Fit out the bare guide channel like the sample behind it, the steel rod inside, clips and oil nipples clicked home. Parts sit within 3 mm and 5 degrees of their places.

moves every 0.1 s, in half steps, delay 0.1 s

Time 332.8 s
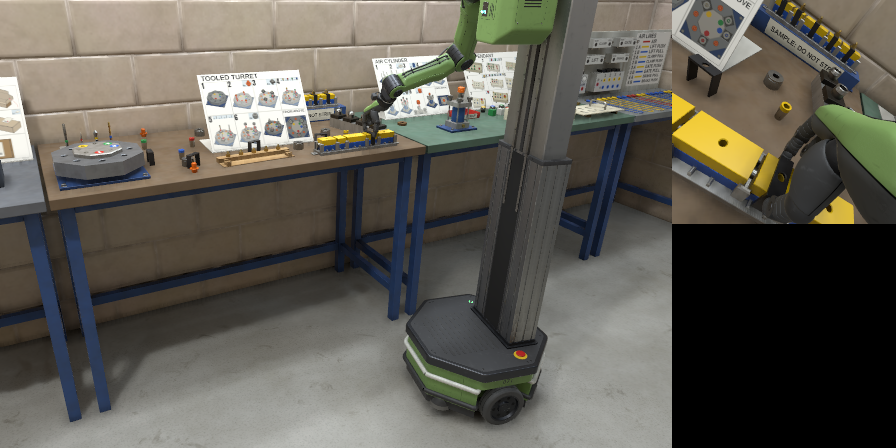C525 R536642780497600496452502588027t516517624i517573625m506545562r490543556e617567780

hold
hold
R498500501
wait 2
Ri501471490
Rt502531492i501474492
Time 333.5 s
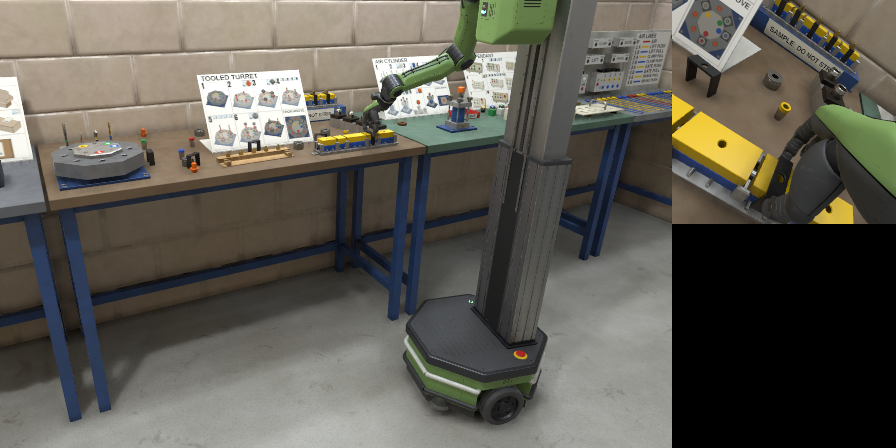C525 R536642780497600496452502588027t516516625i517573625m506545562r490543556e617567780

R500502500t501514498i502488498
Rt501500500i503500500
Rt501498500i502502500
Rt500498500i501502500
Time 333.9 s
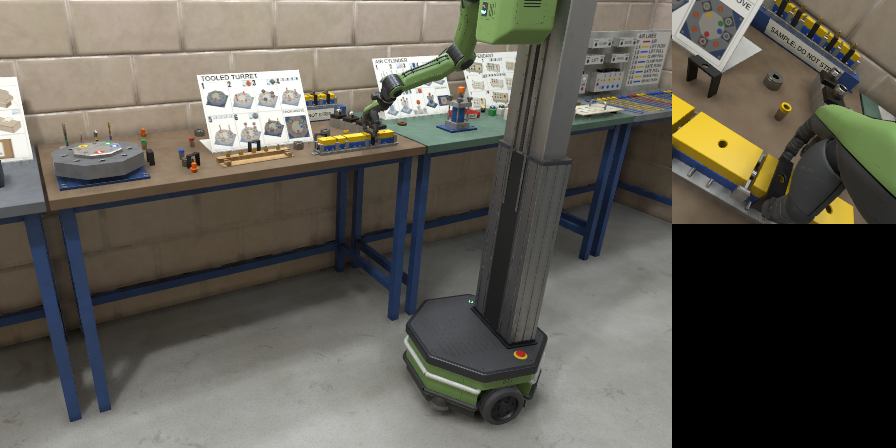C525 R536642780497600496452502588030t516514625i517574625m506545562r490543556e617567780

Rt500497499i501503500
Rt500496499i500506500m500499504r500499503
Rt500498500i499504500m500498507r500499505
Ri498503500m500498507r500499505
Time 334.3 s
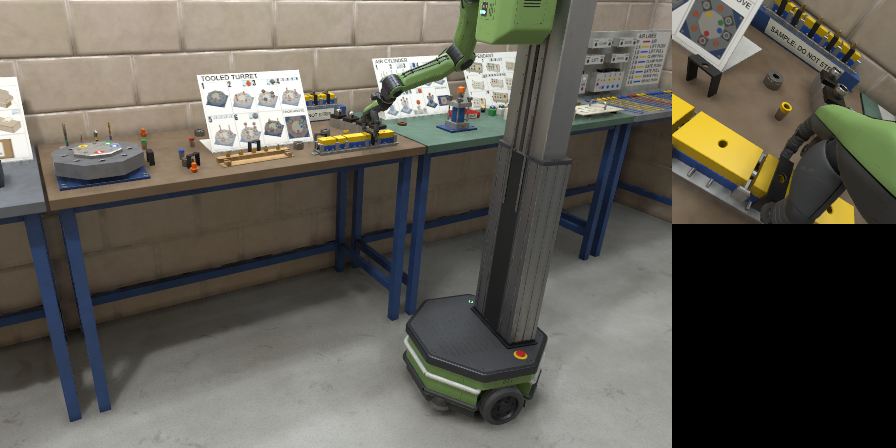C525 R536642780497600496452502588036t516511624i518579625m506544565r490543557e617567780

R502490499502500499500t499497500i498506500m500500506r500499505
R504474499504500500500m500501505r500499505
R504464499505500502500i499504500r500499504
R502464499505500502500t500499500
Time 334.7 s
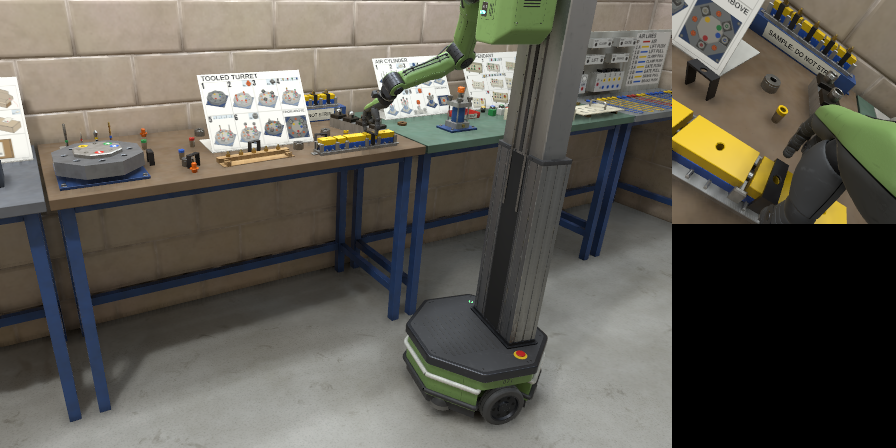C525 R536638780497600497452501588041t515508624i515585625m506543573r490541564e617566781

R499474498r500499501
hold
hold
R500500500
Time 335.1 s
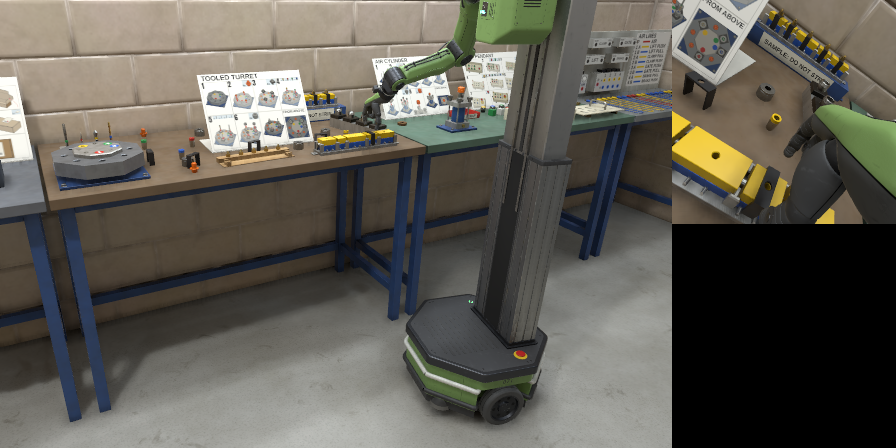C525 R536634780496600499452499588043t515507624i515586625m506544574r490540566e617563784

B502500500
B508500501
B515500503
B522500505
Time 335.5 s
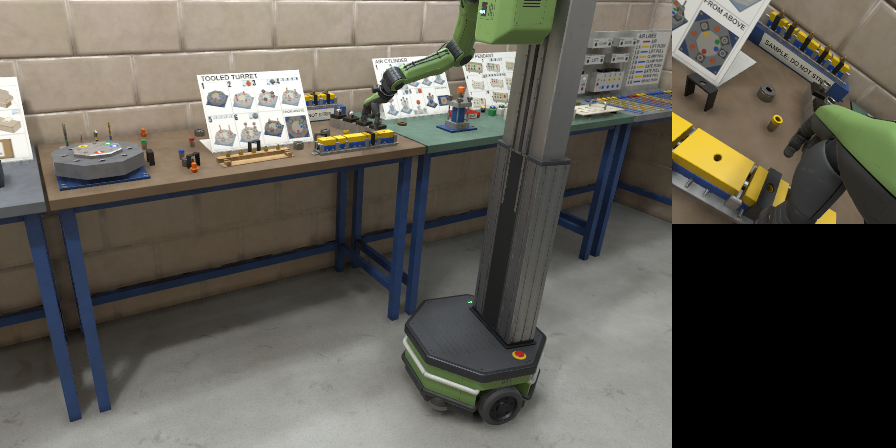C525 R535634780496600499452498588043t515507624i515586625m506544574r490540566e616563784

B529500506
B536500506
B542500507
B547500509
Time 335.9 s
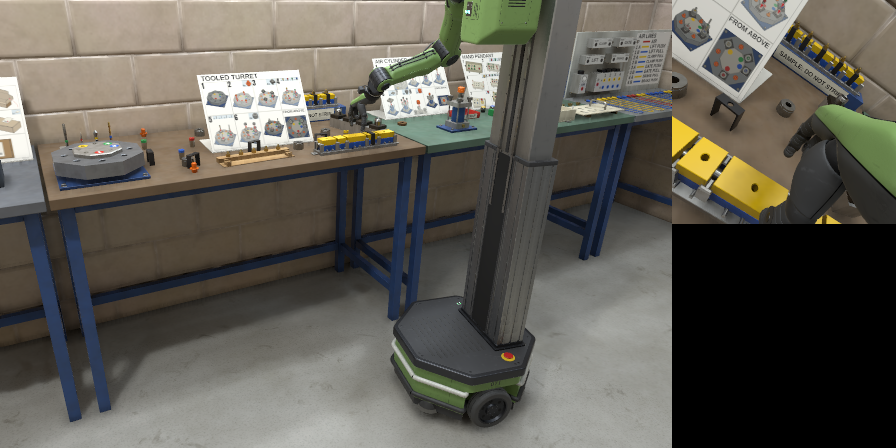C525 R520634774496600499450499587043t515507624i515586625m506544574r490540566e602563780

B552501510
B557501511
B562501511
B565501511
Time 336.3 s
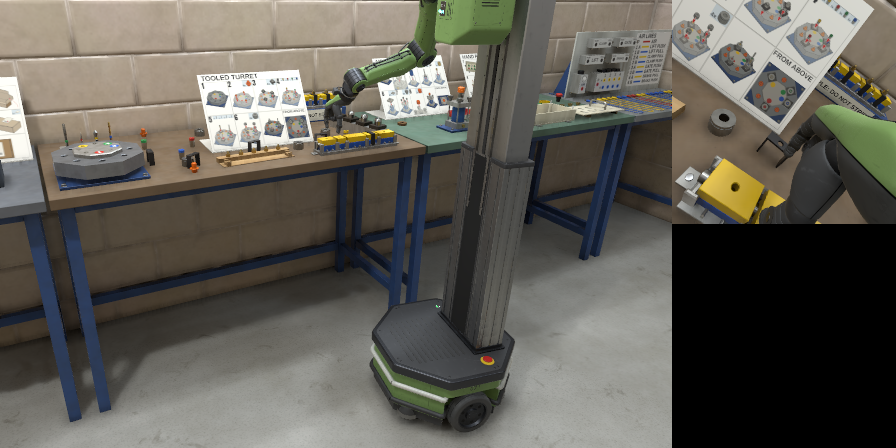C525 R494634764496600499447499585043t515507624i515586625m506544574r490540566e578563773

B568501512
B570501512
B572501512
B573501513
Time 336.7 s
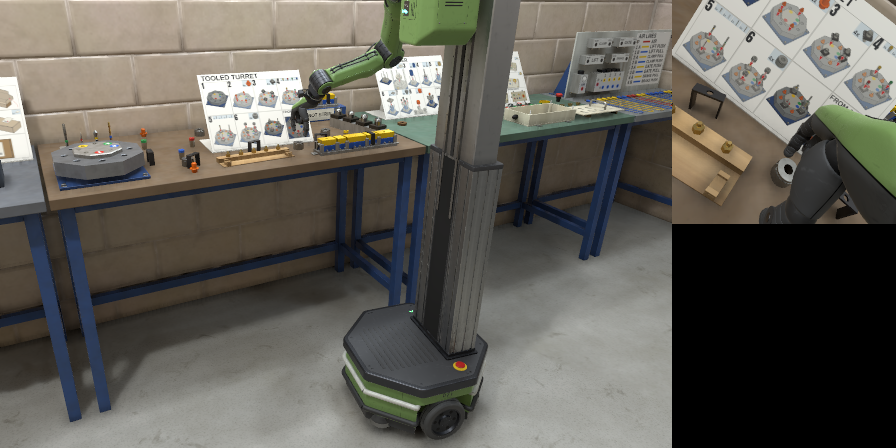C525 R463634750496600499444499583043t515507624i515586625m506544574r490540566e547563763

B572501513
B572501513
B571501512
B570501512
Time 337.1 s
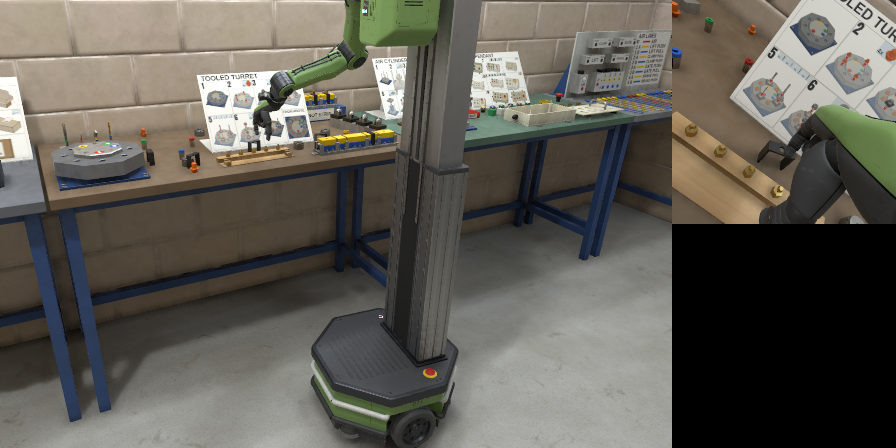C525 R426634733496600499441499580043t515507624i515586625m506544574r490540566e506563747

B567501512
B564501511
B560501511
B556501510
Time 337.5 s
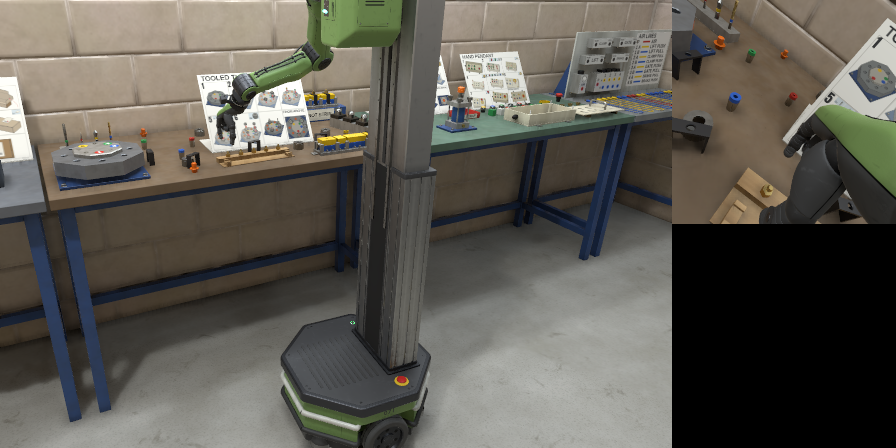C525 R401634719496600499438499579043t515507624i515586625m506544574r490540566e483563738

B550500508
B544500507
B539500507
B533500507
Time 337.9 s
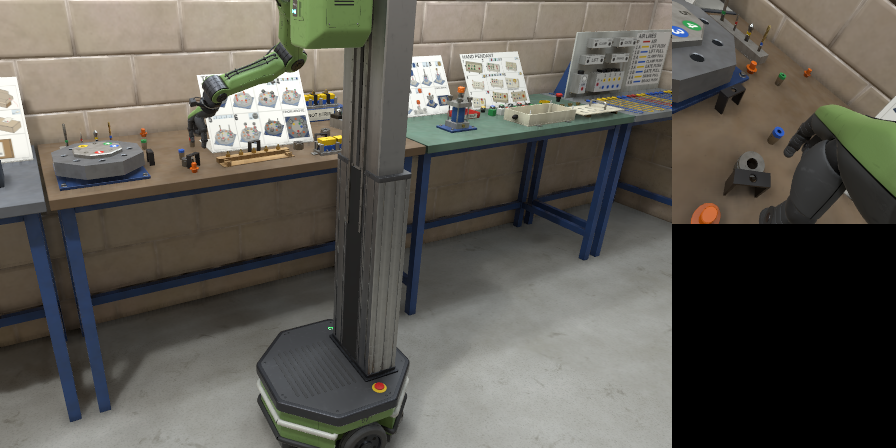C525 R380634707496600499436499577043t515507624i515586625m506544574r490540566e461563727

B526500505
B519500505
B512500503
hold
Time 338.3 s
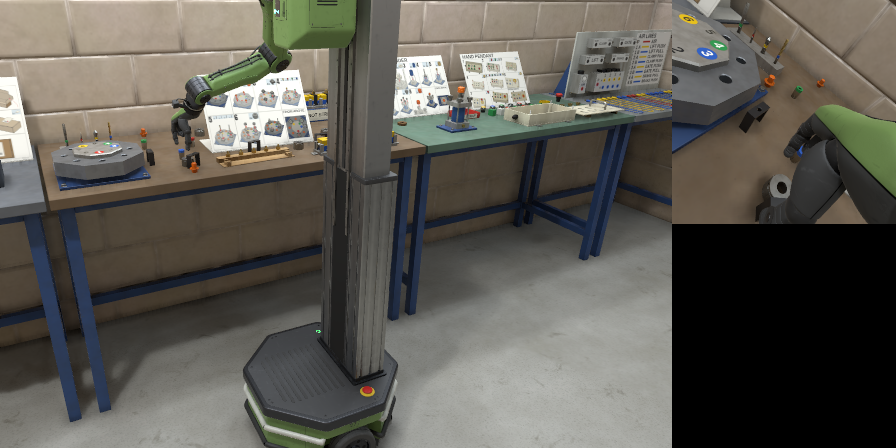C525 R369634701496600499435499576043t515507624i515586625m506544574r490540566e449563721

hold
hold
hold
hold
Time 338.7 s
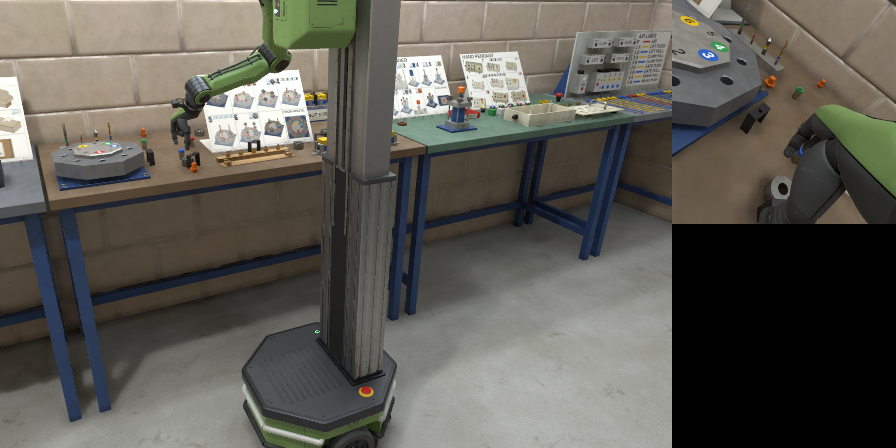C525 R369634701496600499435499576043t515507624i515586625m506544574r490540566e447563721

hold
hold
hold
R485494505502500502500
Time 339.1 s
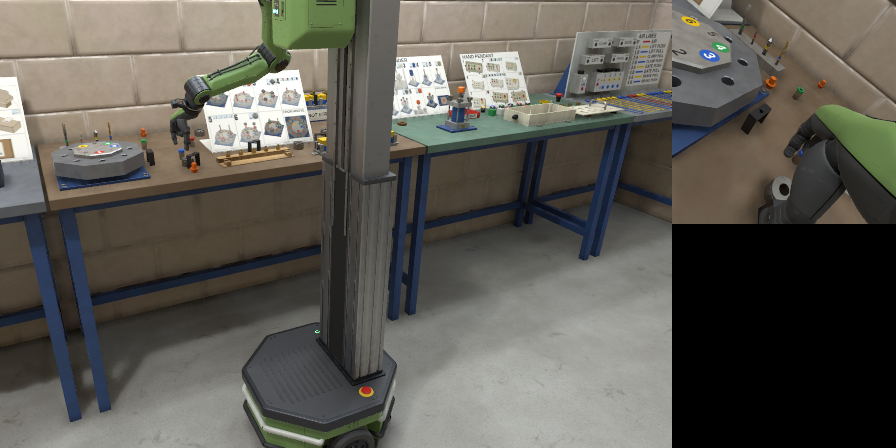C525 R369634701496600499435499576043t515507624i515586625m506544574r490540566e447563721

R462488513506500501500
R437486521508504501500
R418488530510510500500
R409492536508518497500
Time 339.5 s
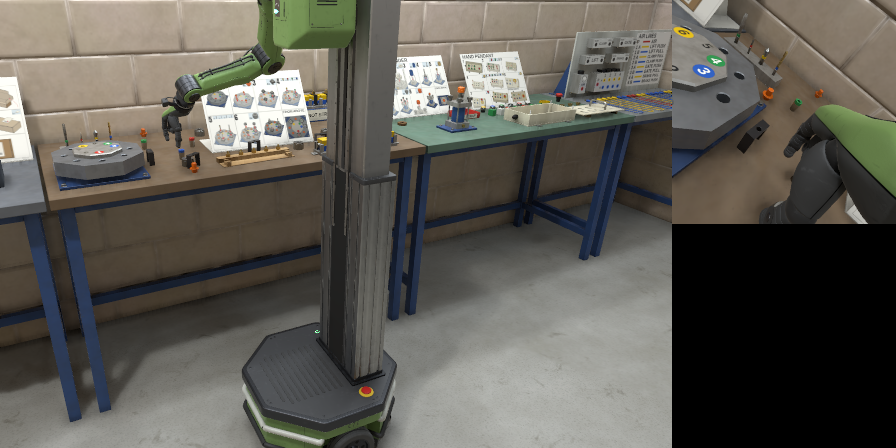C525 R359632704495600503437494577043t515507624i515586625m506544574r490540566e442564719

R407496538505522495500
R421502534503522491500
R442510528500520490500
R469518519497516492500
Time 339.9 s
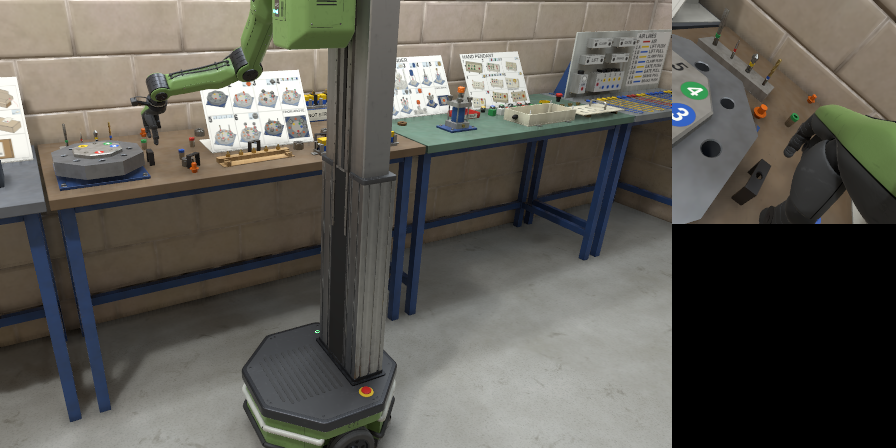C525 R341632711502600507449495586042t515507624i515586625m506544574r490540566e426569707

R489520510497510494500
R501512504
R502502502500502498500
hold
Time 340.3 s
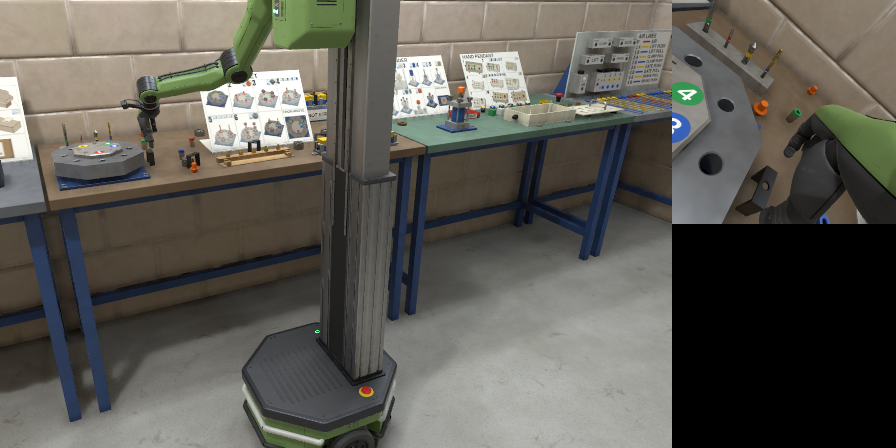C525 R339636713506600505454498589042t515507624i515586625m506544574r490540566e419569701

hold
R500518498495502509500
R500536498491502518500t500504500i500497500
R504542499489502518500t500508500i500492500
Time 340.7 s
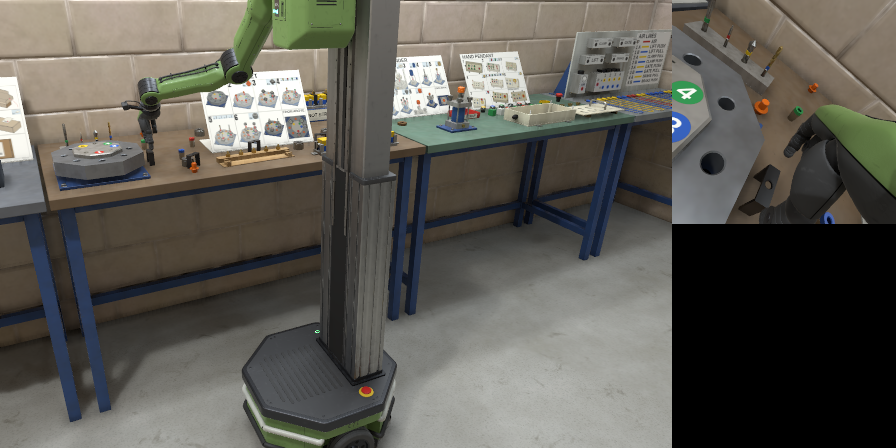C525 R338638713503600502456499590042t515507624i515586625m506544574r490540566e419569701

R504534501492500513500t500503500i500497500
R502520500495500507500t500504500i500495500
Rt500503500i500495500
Rt500504500
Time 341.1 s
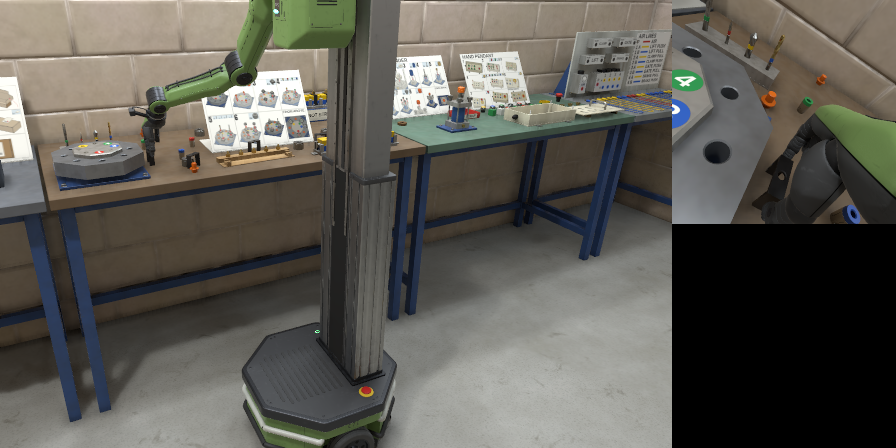C525 R339644713494600497456500590033t515513624i515579625m506544574r490540566e422571701

Rt500504500i500495500
Rt500499500i500499500
Rt501511499i501488498m500500499r500500499
Rt502524495i503477494m500500497r500500497
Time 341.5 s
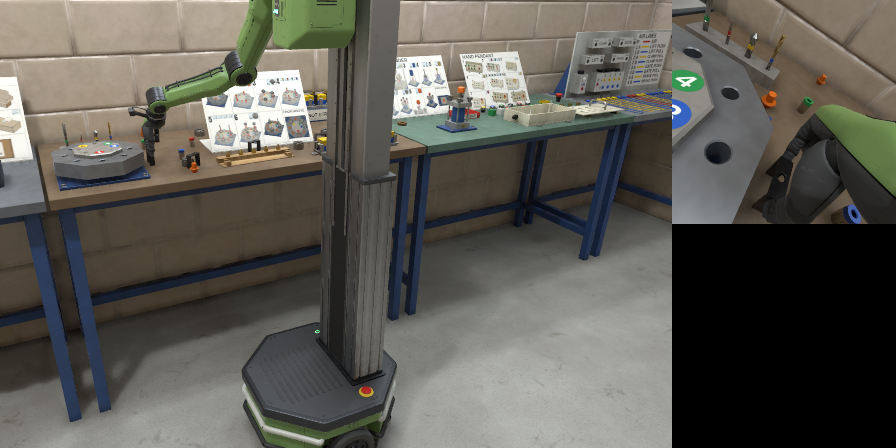C525 R339644713494600497456500590030t515515624i515576625m506544574r490540566e422571701

R500498500t503532492i504470491
R500484500502500502500m500500497r500500497
R502468498504500501500t503532491i504469490m500500497r500500497
R501452496506502501500m500500497r500500497
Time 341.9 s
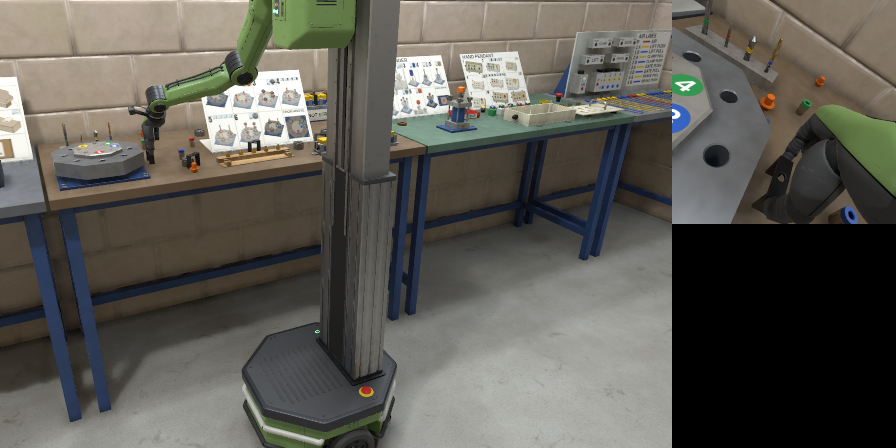C525 R338641713494600499456498590026t515517624i516574625m506544569r490540562e423570703

R501444496508502501500m500500497r500500497
R501432494509498503500
R506426485511492504500m500500497r500501497
R523436466509470505500
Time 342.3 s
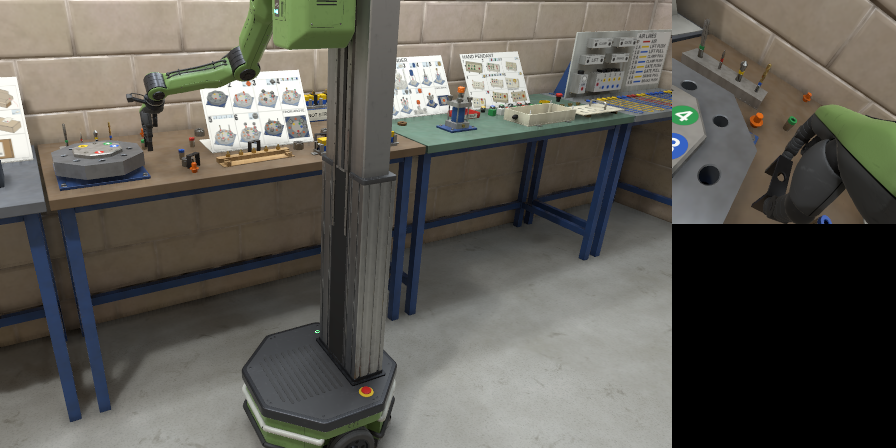C525 R339629712492600504456492589026t515518624i517574625m506544567r490540559e424568707

R543456444509448503500m500500497
R561478429504440499500m500501498r500501499
R568492424500444498500
R557512442497462494500
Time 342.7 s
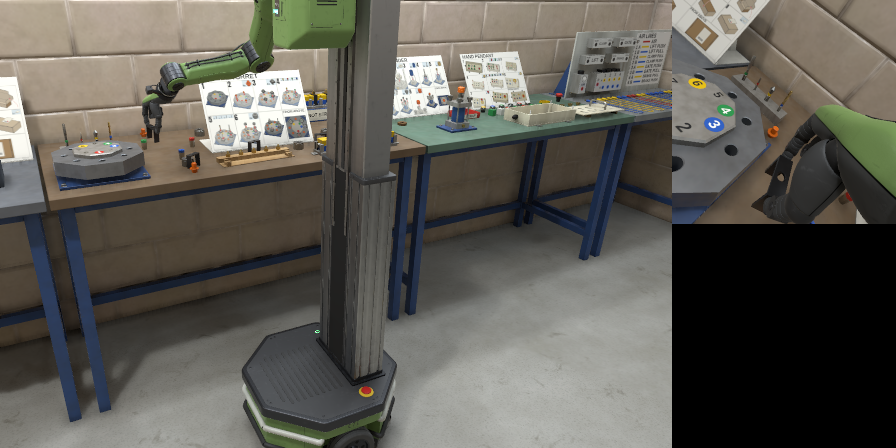C525 R349620700488599506427488568027t515518624i517574625m506544563r490542556e434563718

R536524463495480495500r500501499
R517522481495492497500
hold
R502504498
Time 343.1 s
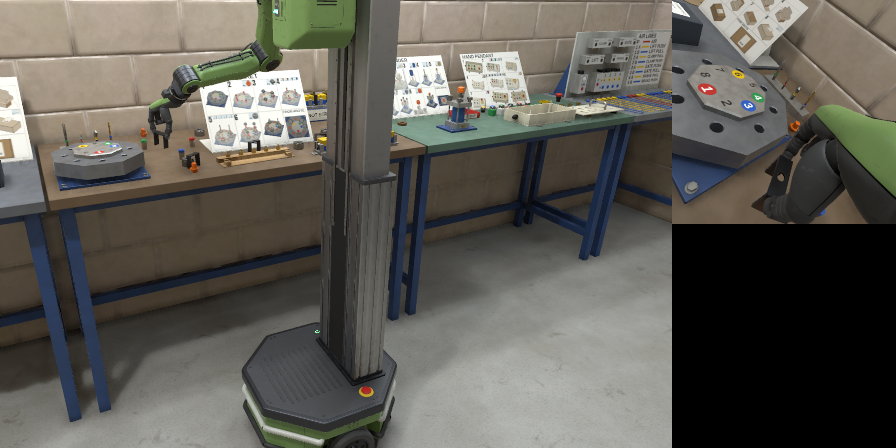C525 R355623693490600502418491557027t515518624i517574625m506545563r490543555e441562720

hold
hold
hold
B498500497
B494500489
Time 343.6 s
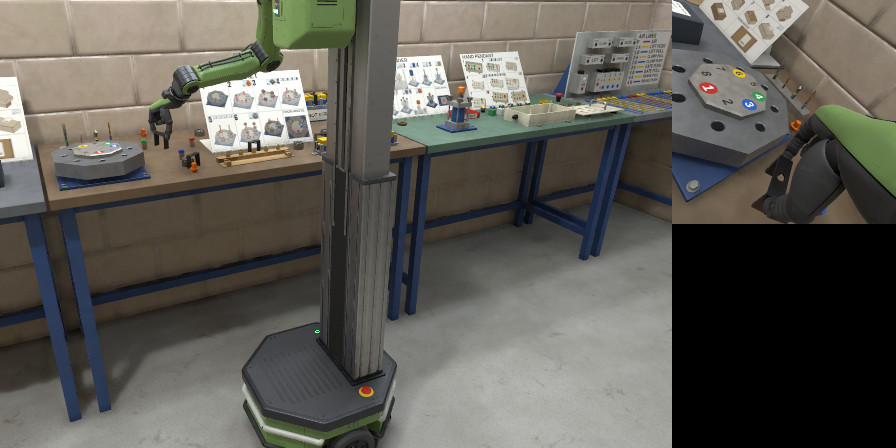C525 R356624693491600502418491557027t515518624i517574625m506545563r490543555e441563720

B487500477
R505498503 B481501465
Rt504532491 B474501454
B469502445
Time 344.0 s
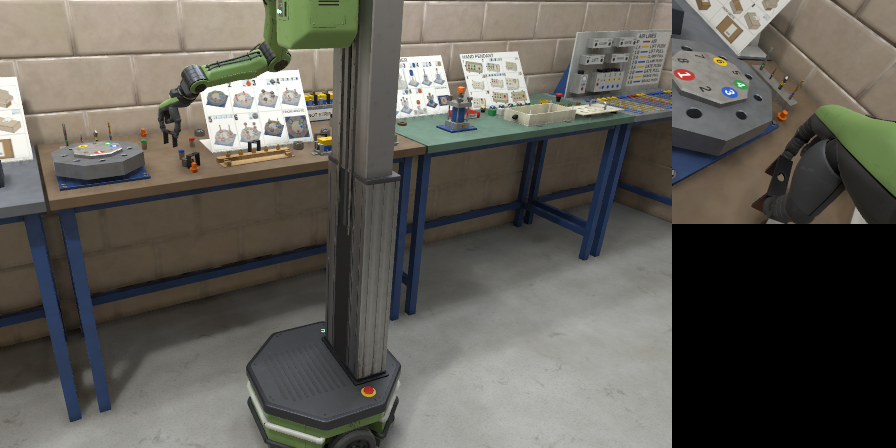C525 R364624703491600503422491562027t515518624i517574625m506545563r490543555e451563725

R504498501 B464502437
B461502431
R502498499 B458503426
B456503421
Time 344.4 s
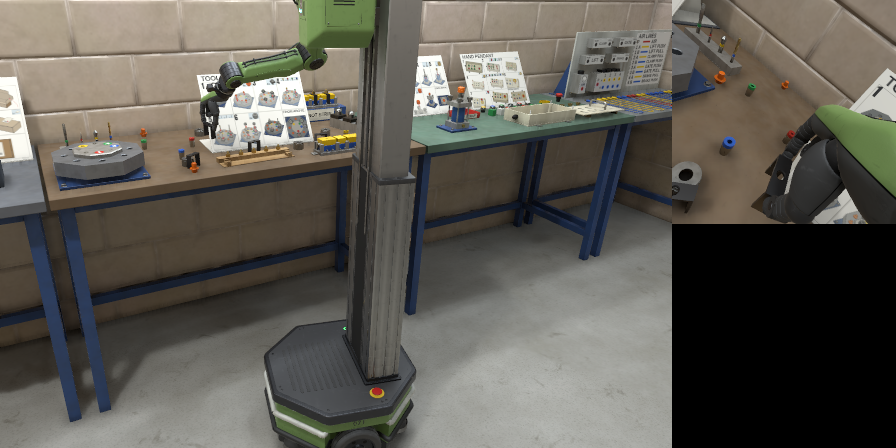C525 R398624734492600504437491577027t516518624i517574625m506545563r490543555e494562738

R503498501 B456503422
B457503424
B458503425
B461503430
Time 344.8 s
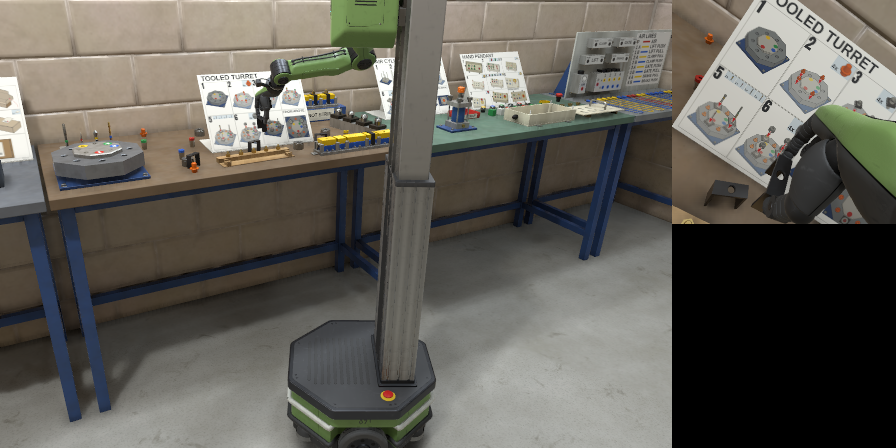C525 R438624757492600506454491588027t516518624i517574625m506545563r490543555e526562741

B464503438
B469502446
B474502457
R496500499 B481501467
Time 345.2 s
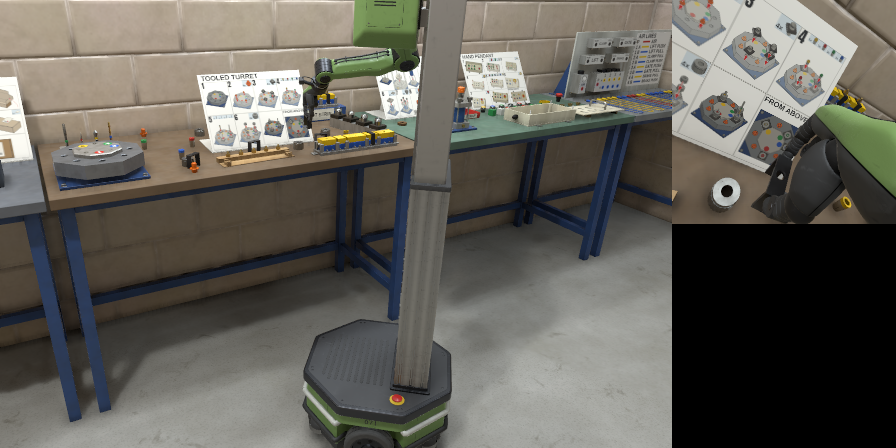C525 R479624770494600507472491596027t516518624i517574625m506545563r490543555e562562738

B487501478
R493500499 B494501489
R493500499
hold
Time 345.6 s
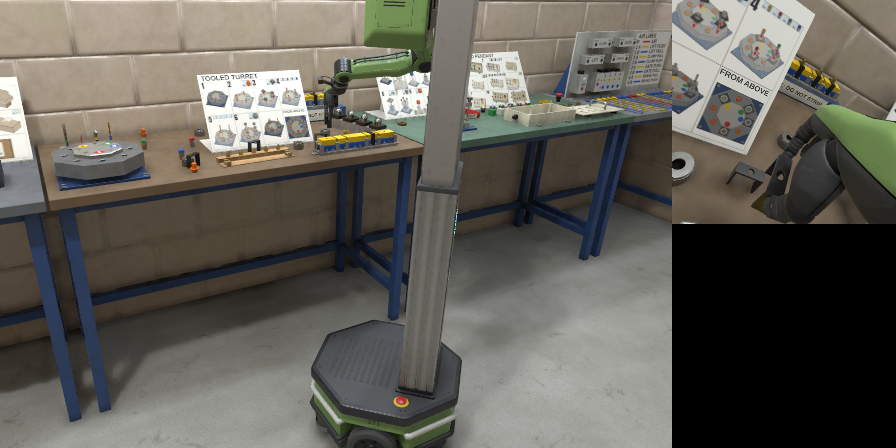C525 R494623773494600508479491597027t516518624i517574625m506545563r490543555e575562735

hold
hold
hold
hold
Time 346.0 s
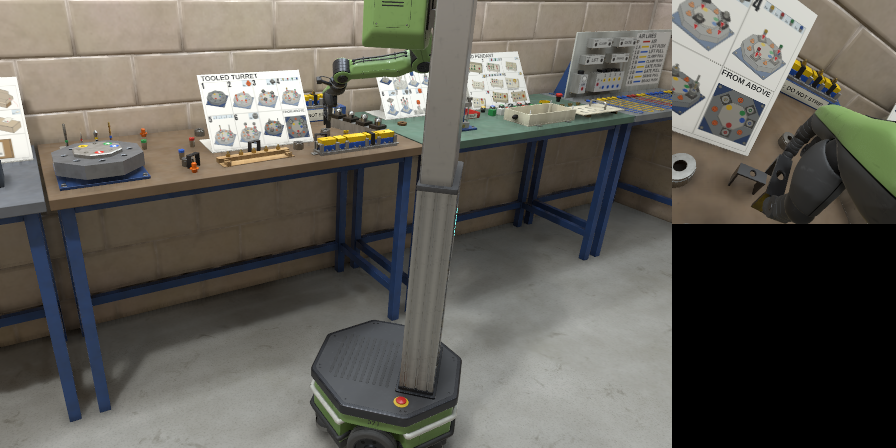C525 R493624773494600508479491597027t516518624i517574625m506545563r490543555e574563735

hold
hold
R497494480500488500500
R497490458500476500500t505532491
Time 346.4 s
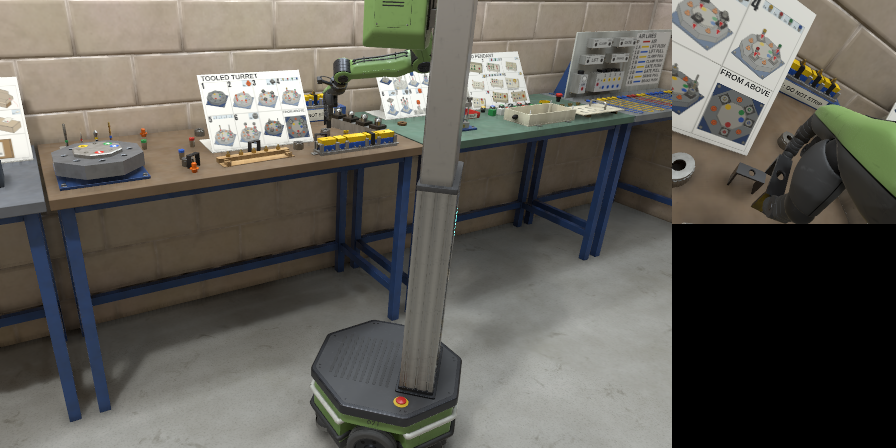C525 R493624773494600508479491597027t516518624i517574625m506545563r490543555e574563735

R500500434496470499500
R500514424493470500500
R503526440490482500500
R506532466492496501500
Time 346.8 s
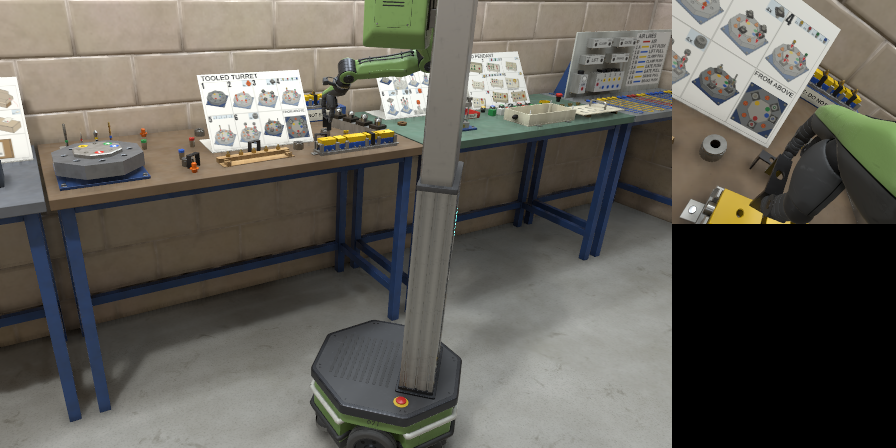C525 R493624761494600504460494592027t518517624i517574625m506545563r490543555e580562732

R504524485
R501510496498500499500t501532491
hold
hold
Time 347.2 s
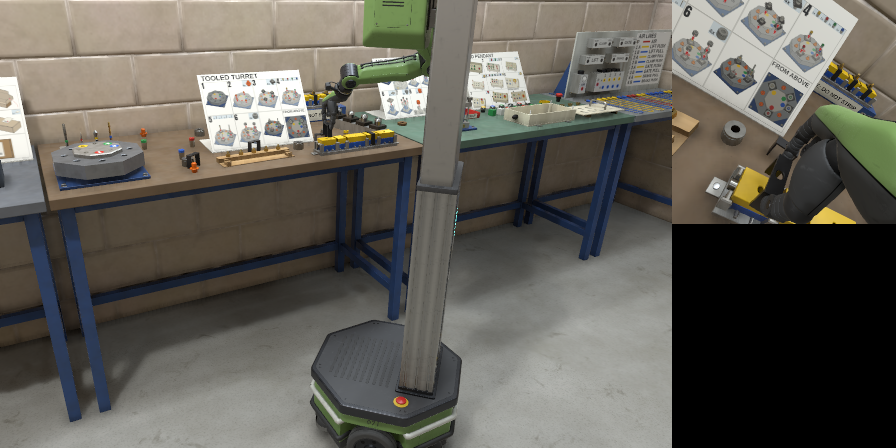C525 R494628756494600500458498591027t518517624i516574625m506545563r490543555e581565728

R500502500500492503500
R499504502502484504500
R500506503502486504500
R500506503
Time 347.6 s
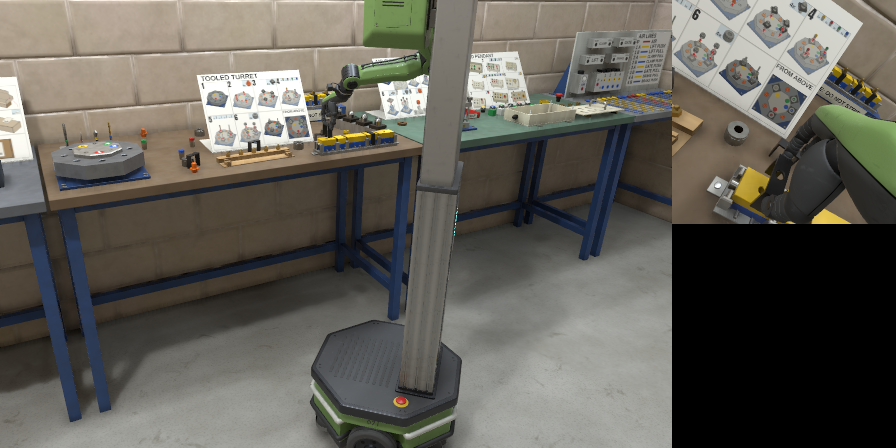C525 R494629756492600500453496588027t517517624i517574625m506545563r490543555e582563729

R499504502500500500500
hold
R500500500
R500500500
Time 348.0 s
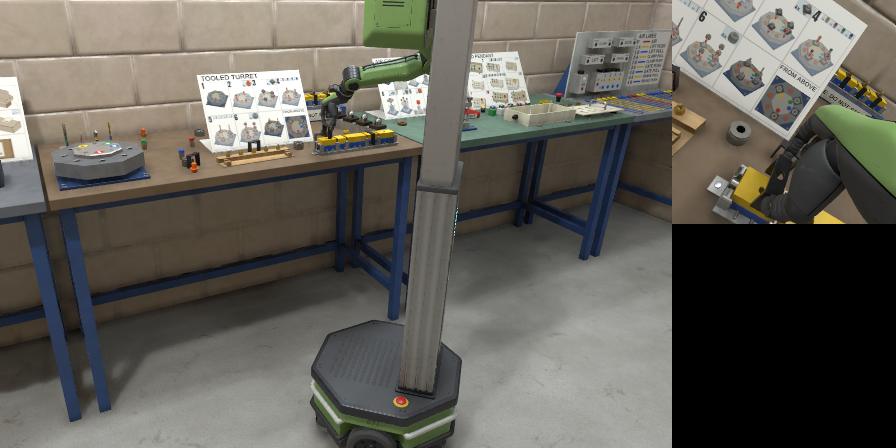C525 R494630757492600500451496587027t517517624i517574625m506545563r490543555e582563729

hold
R500500500
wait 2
R500502500
R500506500
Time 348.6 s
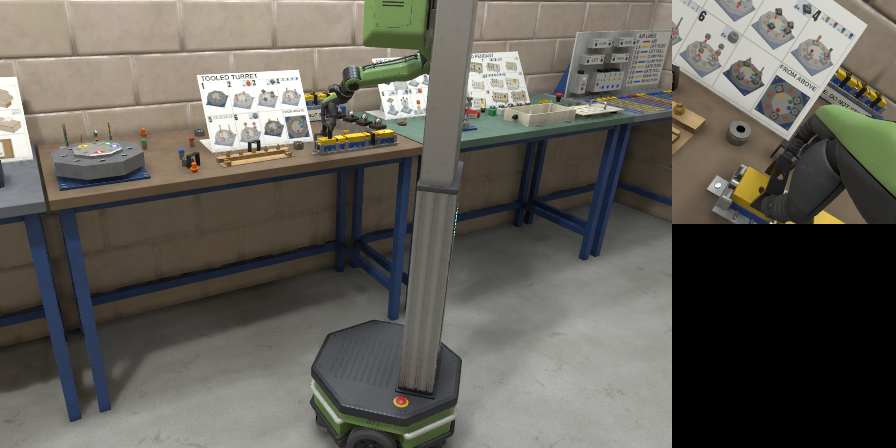C525 R494630757492600500451496587027t517517624i517574625m506545563r490543555e582563729

R497508500
R497506500
R500504500
R501506498500500500500t501532491
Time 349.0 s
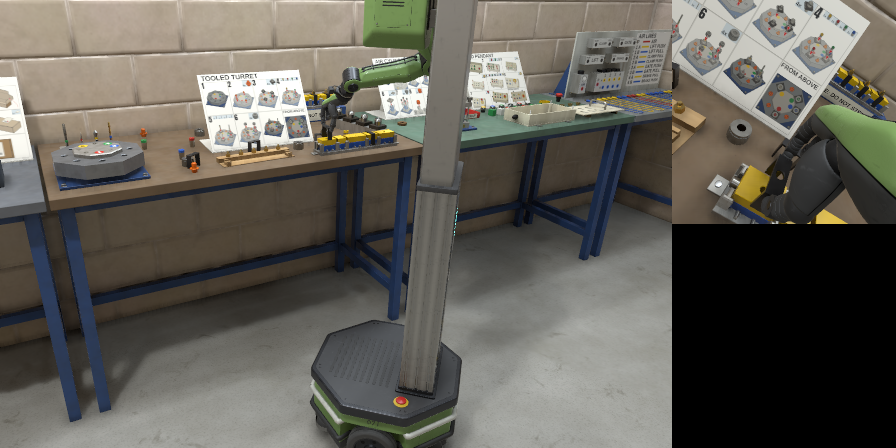C525 R493631757492600500451496587027t517517624i517574625m506545563r490543555e581564728

R501508498
R500508500
R499510502500500500500
R499512502
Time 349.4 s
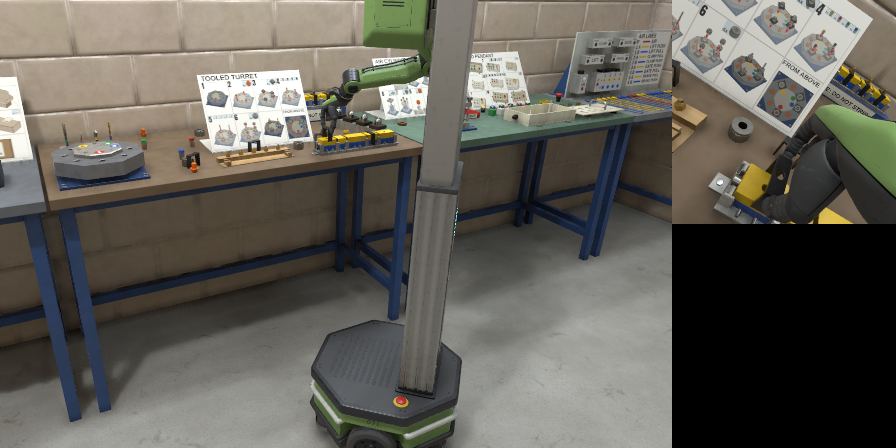C525 R494633757492600499451497587027t516517624i517574625m506545563r490543555e581565727

R500512500498500499500
R500510500
R500510500
R500510500
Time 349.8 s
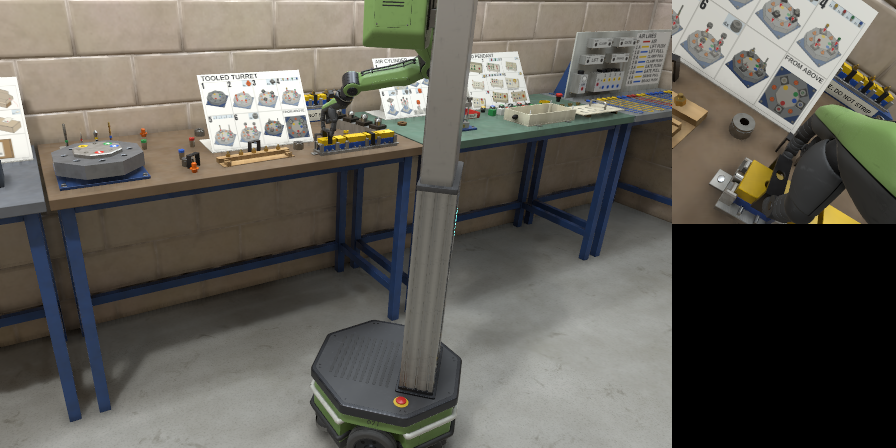C525 R494635757492600499451497587027t516517624i517574625m506545563r490543555e580566726

R500510500
R500512500
R498512499499500502500
R498510499
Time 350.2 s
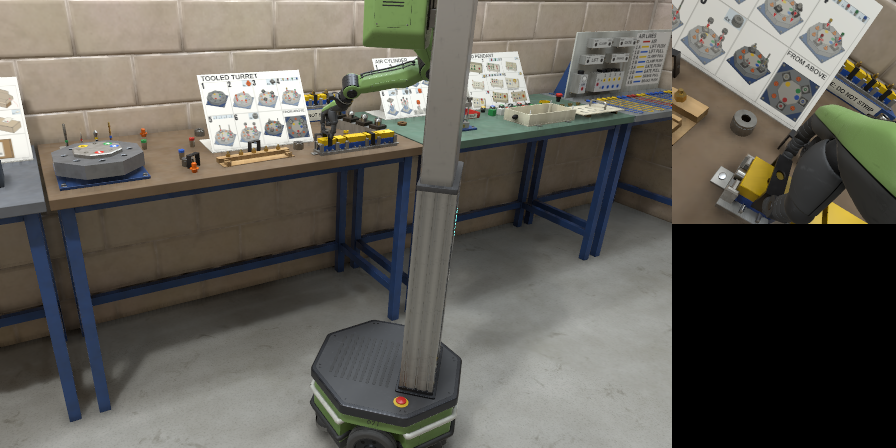C525 R494638757493600498451498587027t516517624i517574625m506545563r490543555e580568725

R500510500
R502508501
R500506500
R498504499500500500500
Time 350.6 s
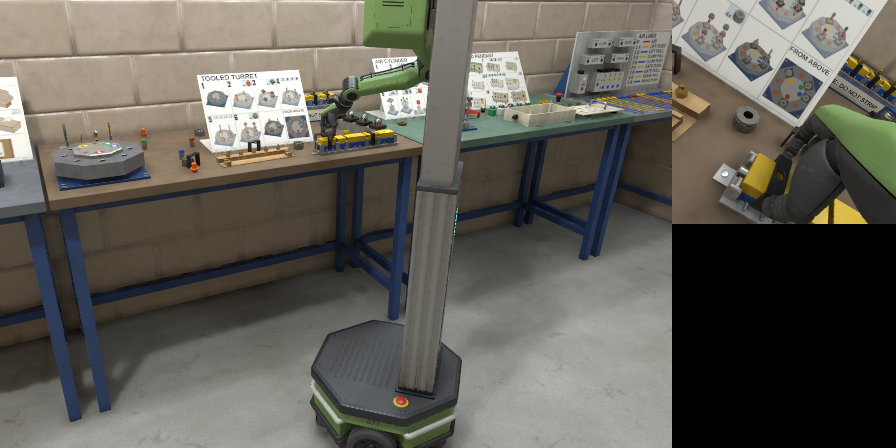C525 R494640757492600497451498587027t516517624i517574625m506545563r490543555e579569724

R498504499
R500506500
R502510501
R502510501498500499500
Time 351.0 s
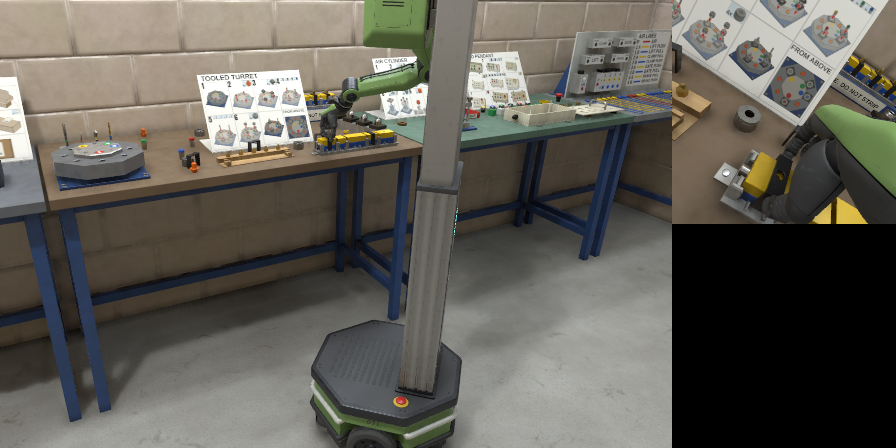C525 R493641757492600497451499587027t516517624i516574625m506545563r490543555e579569723

R500510500
R500512500
R502516501
R500520503
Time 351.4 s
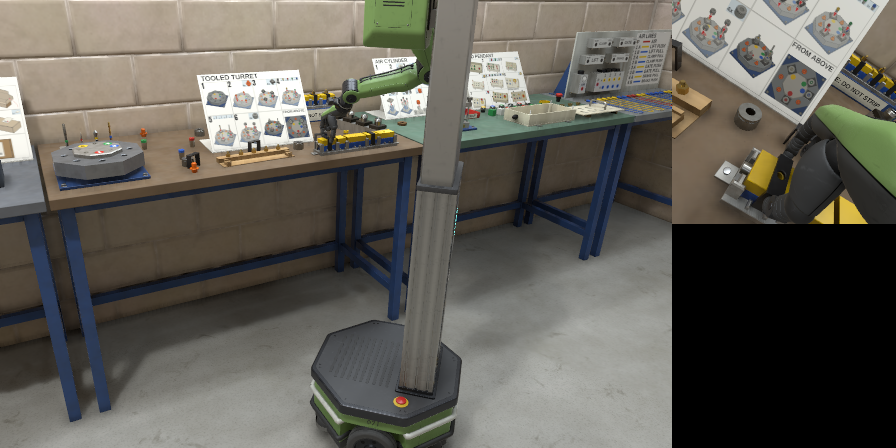C525 R493642757492600497451499587027t516518624i516574625m506545563r490543555e578570722

R500522503
R502524504
R502526504
R496504505500500500500
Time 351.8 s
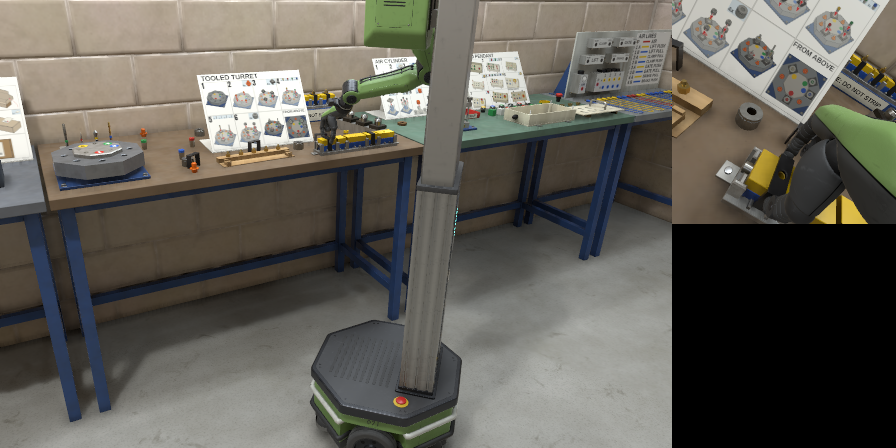C525 R493642757491600497451499587026t516518624i516574625m506545563r490543555e578570722

R499502504500500497500
R498506503
hold
hold
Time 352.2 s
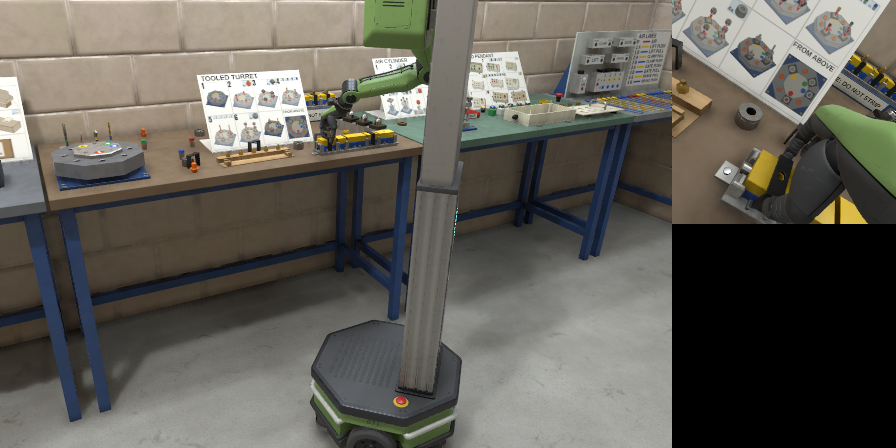C525 R493642757492600497451499587027t516517624i516573625m506545563r490543555e578570722

hold
R499502502
hold
R497502500
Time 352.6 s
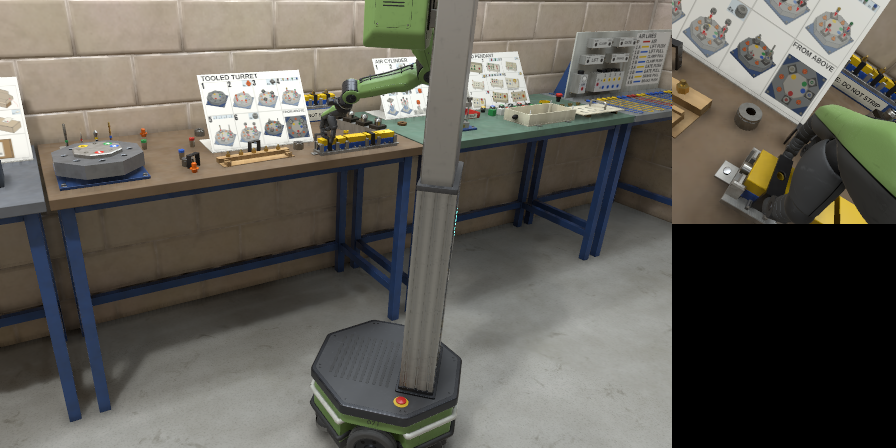C525 R493642757492600497451499587027t516517624i516573625m506545563r490543555e578570722

hold
hold
R500500500500500500500
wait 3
R500500500
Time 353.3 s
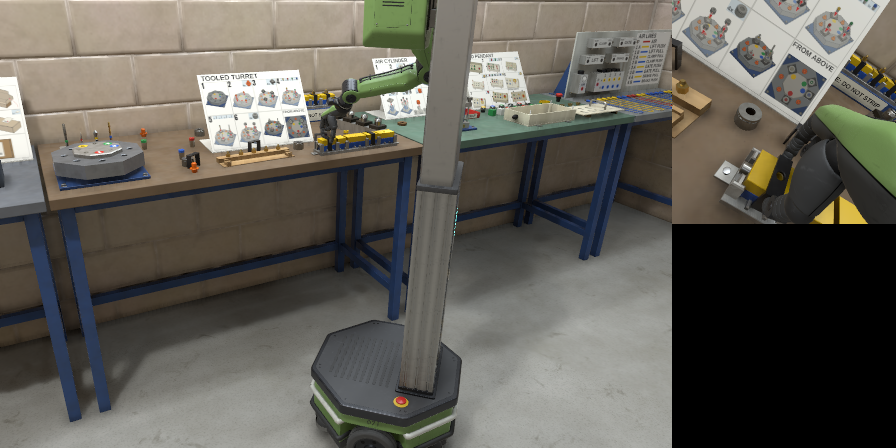C525 R493642757492600497451499587028t516516624i515573625m506545563r490543555e578570722

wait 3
Rt500525495i501477494
Rt500508499i500492499
Rt500499500i500501500
Rt500498500i501502500
Rt501498500i501503500
Rt500497500i500504500
Rt500497500i500505500m500499505r500498505
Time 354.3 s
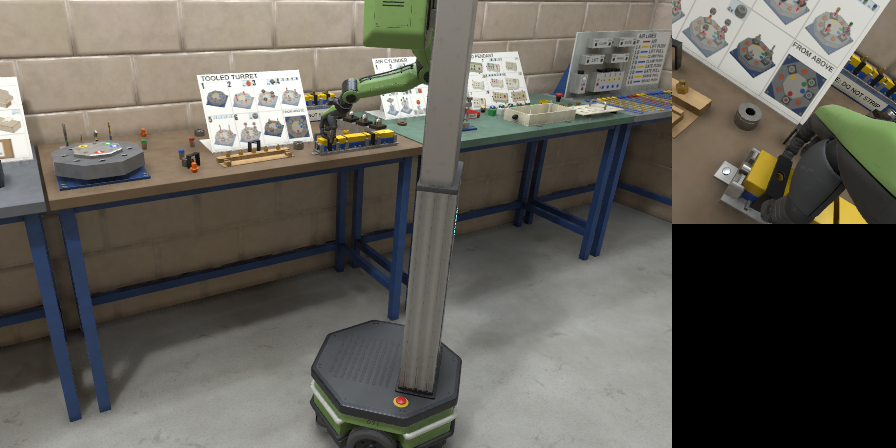C525 R493642757492600497451499587032t516514624i516576625m506545563r490543555e578570723

Rt499499500i499503500m500498507r500498507
R500498500t499497500i499504500m500499507r500498508
R500486500t499496500i499506500m500500506
R501470498502502501500r500500503
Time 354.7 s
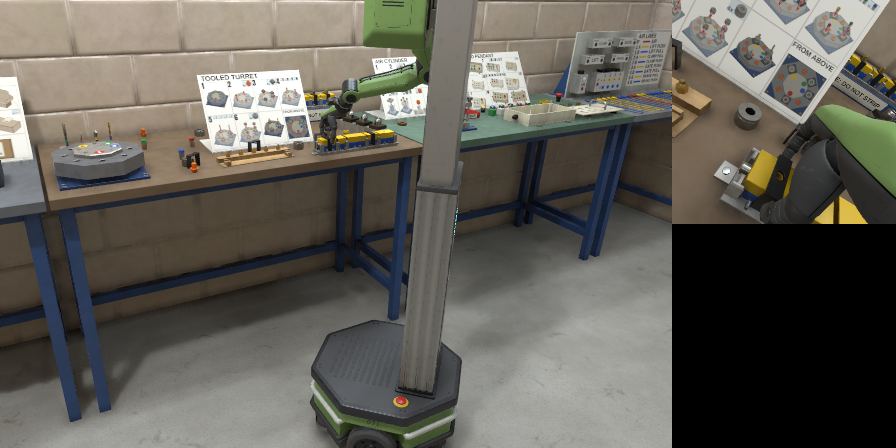C525 R493642757493600497451499587036t516511624i516581625m506543570r490540562e578570723

R501462498503502500500r500500502
R500464500m500500501
R498478499502500501500
hold
